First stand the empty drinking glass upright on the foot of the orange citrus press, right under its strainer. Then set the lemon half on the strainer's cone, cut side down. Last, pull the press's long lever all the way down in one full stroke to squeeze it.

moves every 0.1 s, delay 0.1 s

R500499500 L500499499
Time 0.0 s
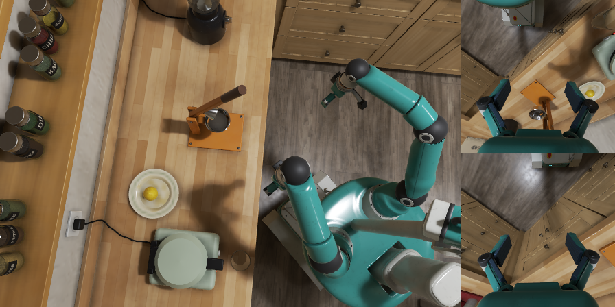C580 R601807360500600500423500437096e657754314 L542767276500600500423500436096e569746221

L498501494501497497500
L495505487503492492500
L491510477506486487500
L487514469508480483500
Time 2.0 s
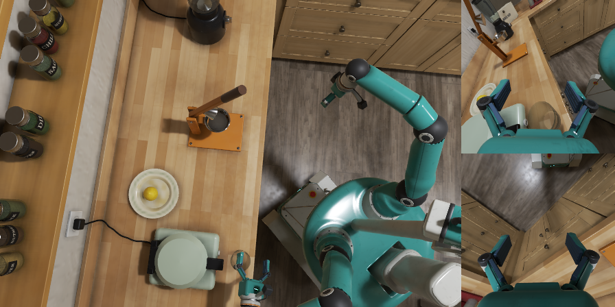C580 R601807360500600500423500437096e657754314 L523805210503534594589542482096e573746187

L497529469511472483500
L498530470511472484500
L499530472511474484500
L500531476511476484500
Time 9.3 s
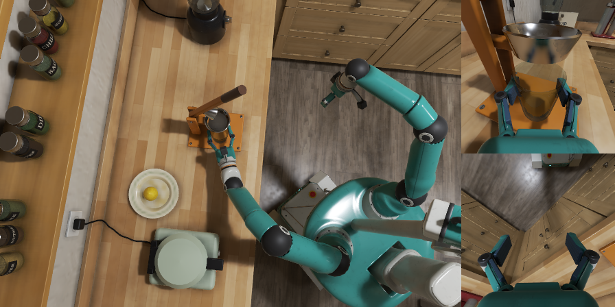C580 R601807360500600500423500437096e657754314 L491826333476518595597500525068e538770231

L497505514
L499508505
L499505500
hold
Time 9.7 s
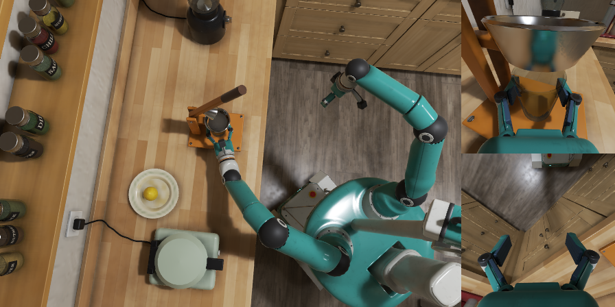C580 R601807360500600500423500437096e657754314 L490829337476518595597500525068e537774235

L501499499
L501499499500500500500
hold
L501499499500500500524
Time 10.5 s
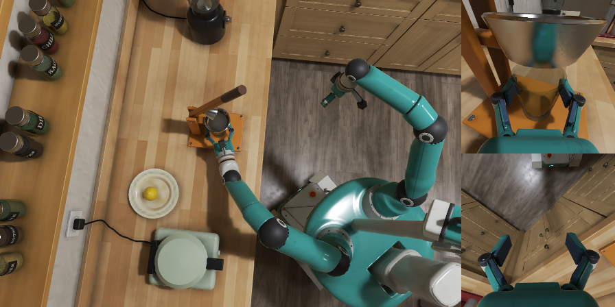C580 R601807360500600500423500437096e657754314 L490829337475518595597500525087e537774235

hold
hold
hold
L503497488
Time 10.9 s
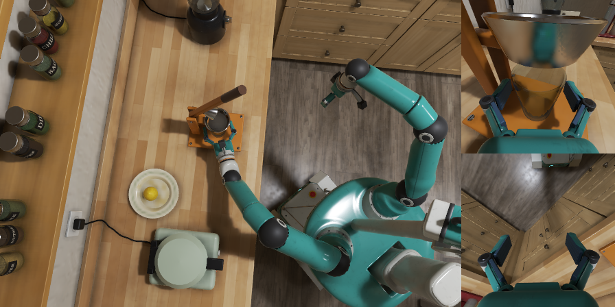C580 R601807360500600500423500437096e657754314 L490829337475517595597500525092e537774235

L507495474
L510493462
L509493457499499499492
L494494456494495494500
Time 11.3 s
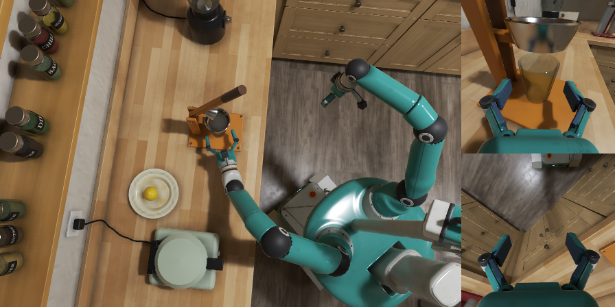C580 R601807360500600500423500437096e657754314 L493827323475518595597500526092e539767225

L477496457489489488485
L462498459487484487500
L455499461487481489492
L450500462488478490500
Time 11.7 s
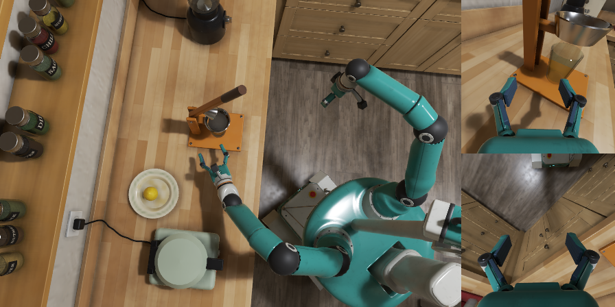C580 R601807360500600500423500437096e657754314 L479827305461538583588490546073e543761215

L450500463490476491500
L449500463490475493500
L450500462490474494500
L450500461491473495500
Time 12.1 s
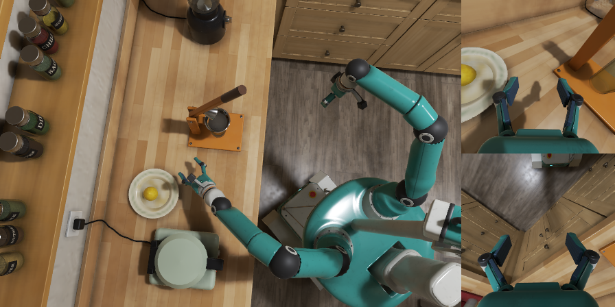C580 R601807360500600500423500437096e657754314 L458828289440555559565490575071e542762215

L450499461492473495500
L453499462492473496500
L459500465493475498500
L469499473495480499500
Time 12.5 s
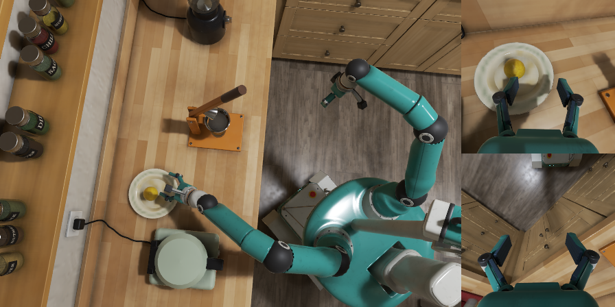C580 R601807360500600500423500437096e657754314 L437828272427564524528497596071e537768219

L479499482496486500500
L489499490498492500500
L496499496499497501500
hold
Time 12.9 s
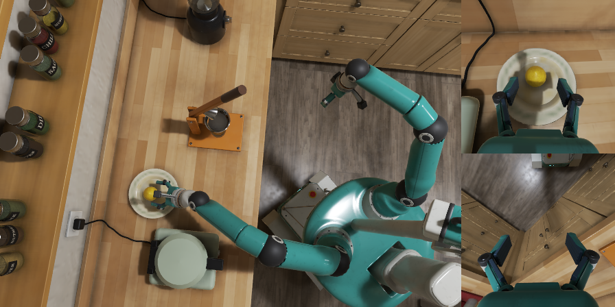C580 R601807360500600500423500437096e657754314 L433828268425564515519499598071e534771221

L500499500
hold
hold
hold
L492507500
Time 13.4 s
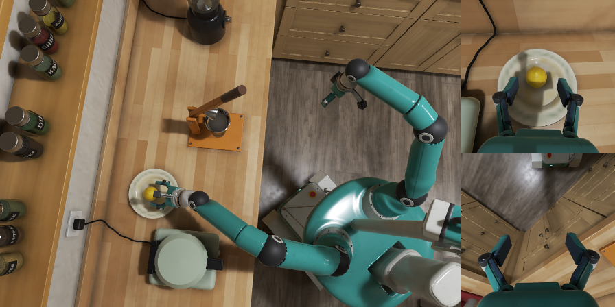C580 R601807360500600500423500437096e657754314 L433828268425564515519500598071e534771222

L484515502
L480519502500499500497
L481517503500500500495
L484514502500500500500
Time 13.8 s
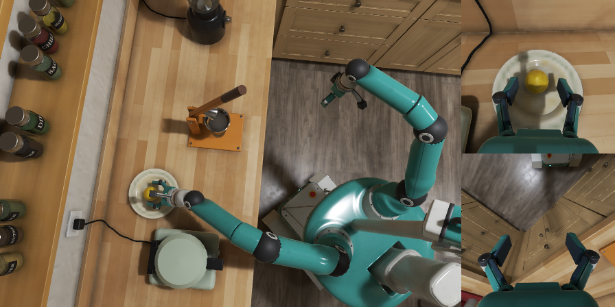C580 R601807360500600500423500437096e657754314 L426835269425564514518500598071e529780225

L487510501
L493505501
hold
L500498500
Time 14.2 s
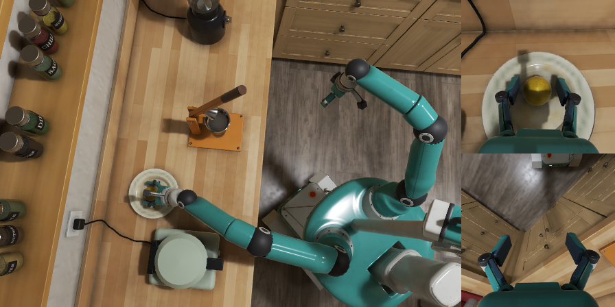C580 R601807360500600500423500437096e657754314 L422840270425565514518500598066e526785227

L500498499500500500484
hold
hold
hold
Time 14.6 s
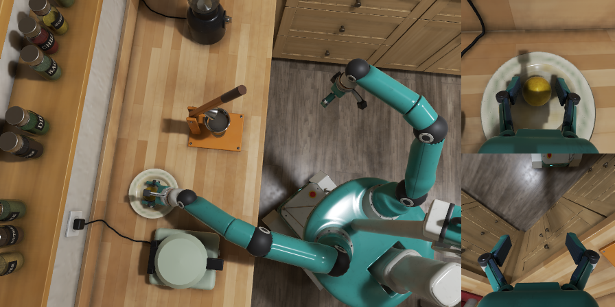C580 R601807360500600500423500437096e657754314 L422840270425565514518500598056e526785227

hold
hold
L501498500500500500497
hold
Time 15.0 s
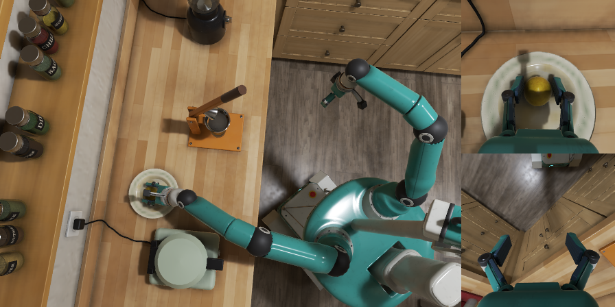C580 R601807360500600500423500437096e657754314 L422839270425565514518500598053e526785227

hold
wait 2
L503487499
L507474499
L513465501500503501500
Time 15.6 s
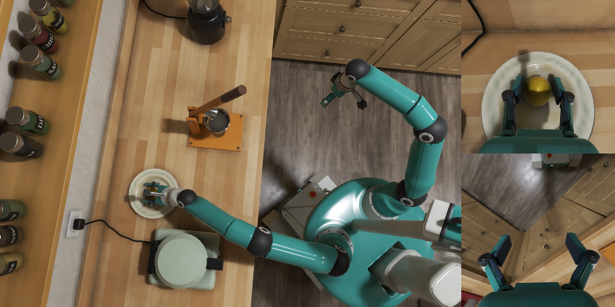C580 R601807360500600500423500437096e657754314 L422836270425564514518500598053e528782227

L519464506500505500500
L527462514500509500500
L535460523500512500500
L541461528500513500500
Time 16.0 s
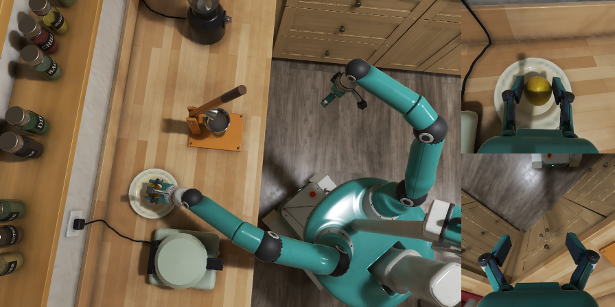C580 R601807360500600500423500437096e657754314 L432821274426564521528500596052e536770223

L543464531500513499500
L544467533500513499500
L545469533500513499500
L547471533500513500500
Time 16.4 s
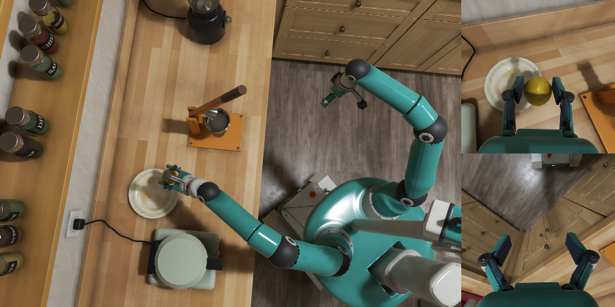C580 R601807360500600500423500437096e657754314 L450807288432564534545501589052e545760221

L547472534500514500500
L548475535501514499500
L549478535501514499500
L550482536500515500500
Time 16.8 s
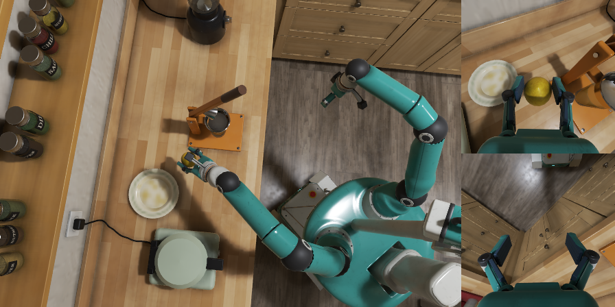C580 R601807360500600500423500437096e657754314 L470796302440564547562500579053e553754221

L549486538500515500500
L547496538501515500500
L542504536500514499500
L531508527500510499500
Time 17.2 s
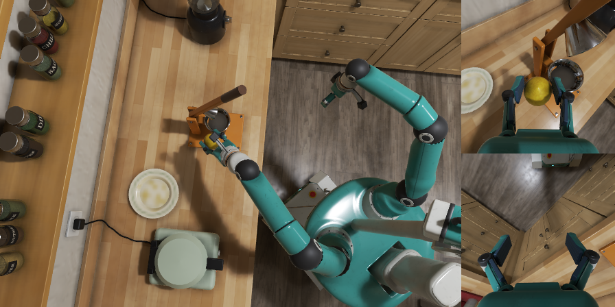C580 R601807360500600500423500437096e657754314 L490792318451564559577500564053e557752223

L520508518500507500500
L511505509500504500500
L505501504
L502499501
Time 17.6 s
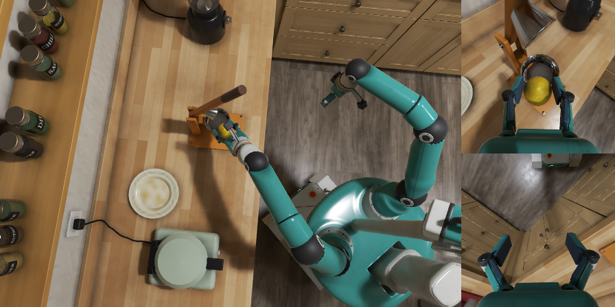C580 R601807360500600500423500437096e657754314 L497795325456564563582500557053e558752226

hold
hold
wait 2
L495500508
L489501517
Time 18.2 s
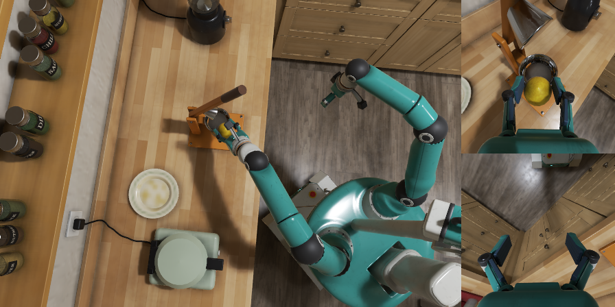C580 R601807360500600500423500437096e657754314 L497795325457564563582500557053e557753227

L485502522
L485502521
L490506515
L495510508
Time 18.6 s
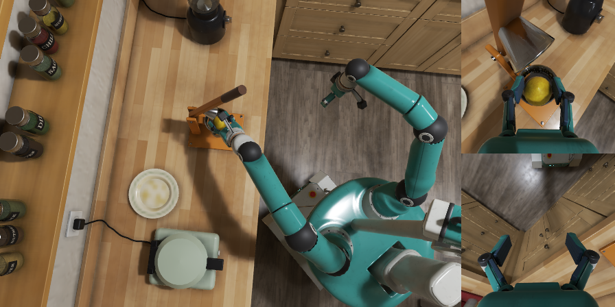C580 R601807360500600500423500437096e657754314 L491797334457565563582500557053e554759237

L497512504
L498512503
L499511501
L500509500
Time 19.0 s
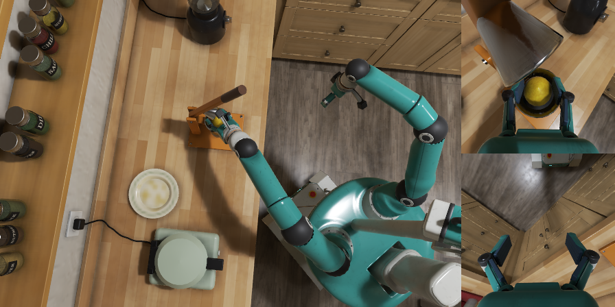C580 R601807360500600500423500437096e657754314 L490803336457565563582500557053e552761238

L501504499
hold
L500503500
L500502500
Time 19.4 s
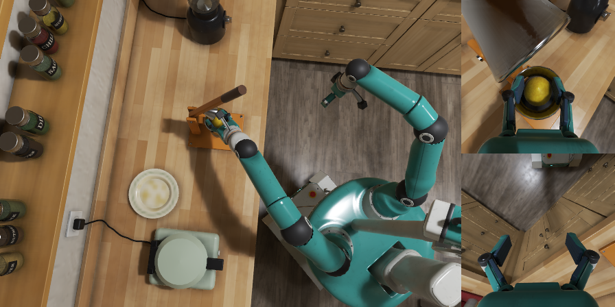C580 R601807359500600500423500437096e657754314 L490804336456564564582500557052e552760238

L500502500499501500506
hold
L500501500
hold
hold
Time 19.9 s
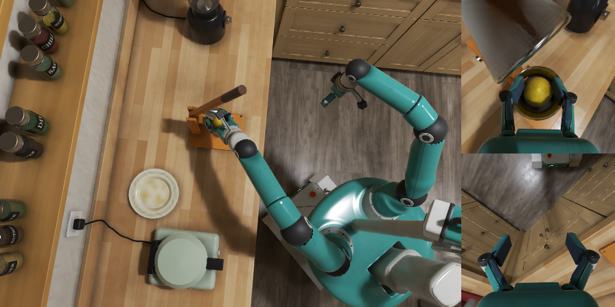C580 R601807360500600500423500437096e657754314 L490804337457564564583500556057e552761238

hold
hold
L502492496
L505485492500500500503
L511480483
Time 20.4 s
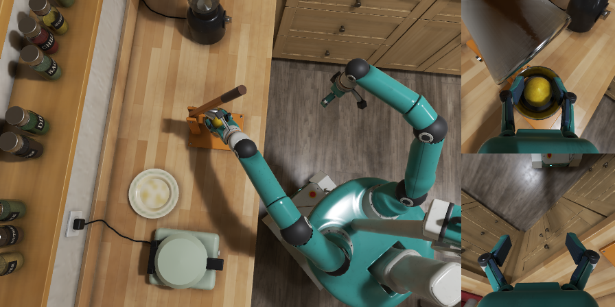C580 R601807360500600500423500437096e657754314 L490802336457564563583500556058e553759237

L517482476500500500508
L520486471
L521486469501501501500
L519474475508506508500
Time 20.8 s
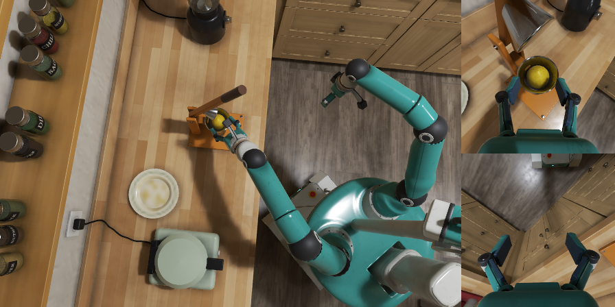C580 R601807360500600500423500437096e657754314 L498796324456563564583500556066e558752224

L515461485516511516503
L511454493518512519500
L508453496517509518500
L508456498515508515500
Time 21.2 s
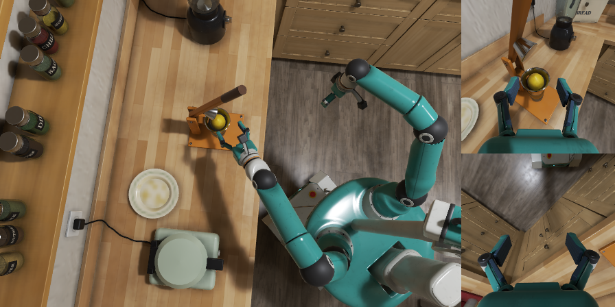C580 R601807360500600500423500437096e657754314 L503778320455534583589510544069e564747210

L508465499512506512500
L506472499510504510500
L504475499509503508500
L504475499509502508500
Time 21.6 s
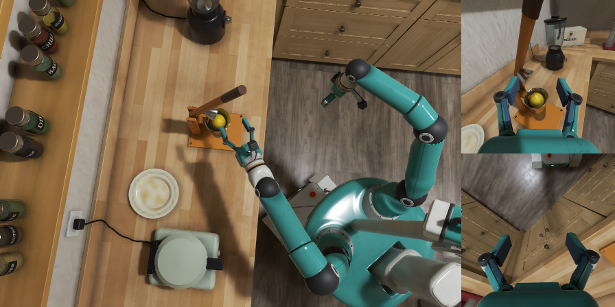C580 R601807360500600500423500437096e657754314 L506765319458514589590518540069e566746206

L506471499510503510500
L509457499515504516500
L511444499520506521500
L511441501522507524500
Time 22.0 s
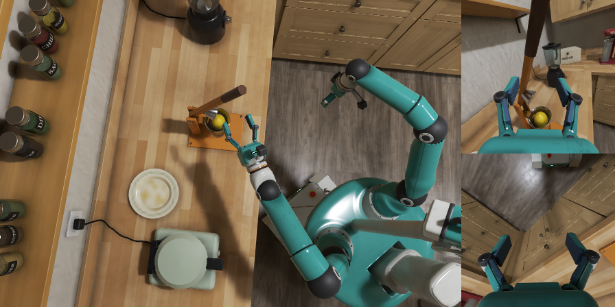C580 R601807360500600500423500437096e657754314 L509748319463486592587529540069e567746204

L509447504522507524497
L505460511517505520500
L500472519511503513490
L496478527506502507500
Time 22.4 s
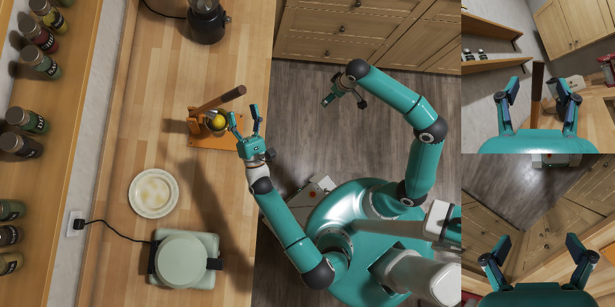C580 R601807360500600500423500437096e657754314 L511731324478456587580543542064e562748212

L494481530502501502491
L495484527
L496488520500500500460
L498493511500500500460
